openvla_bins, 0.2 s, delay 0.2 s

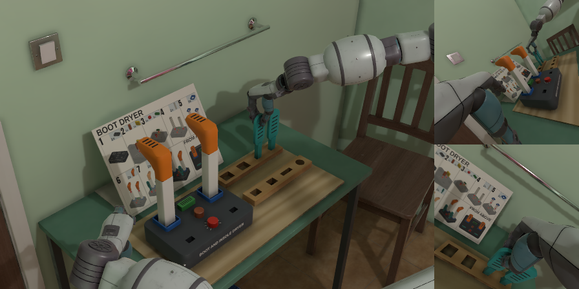R 142 -84 1857, -4 79 61, -71 -45 54, 6, tips 21 43 153, 30 69 155, 5 71 154. L -221 250 1332, 0 50 87, 0 87 -50, 119, tips 22 14 152, 30 -130 154, 6 -130 154. Base. Camera 1183, 0 -82 -58

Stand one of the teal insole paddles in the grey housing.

127 113 99 128 128 128 0 128 128 128 128 128 128 128 128 128 128 128 128 128 128 128 255 128 128 128 128 128 128 128 128 128 128 128 128
